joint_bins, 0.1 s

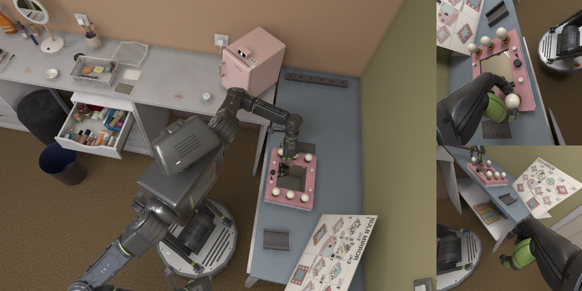R joints -40 57 21 135 86 -61 -25, 236 -243 120, -18 20 -96, 65 76 3, 26, tips 15 18 124, 15 75 126, 6 43 74, -10 40 66, -21 39 59. L joints -37 54 35 113 73 -85 -48, 244 467 86, -25 27 -93, -61 70 37, 42, tips 15 -18 125, 24 -75 125, 6 -76 125, -10 -41 65, -21 -39 59. Torso joints 444. Base. Camera 367 -319 1441, -27 41 -87, 84 54 0

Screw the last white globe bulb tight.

128 128 128 128 128 128 128 70 128 128 128 128 128 128 128 128 128 128 128 128 128 128 128 128 124 130 131 119 129 155 112 128 128 128 128 128 128 128 128 128 128 128 128 128 128 128 128 128 128 128
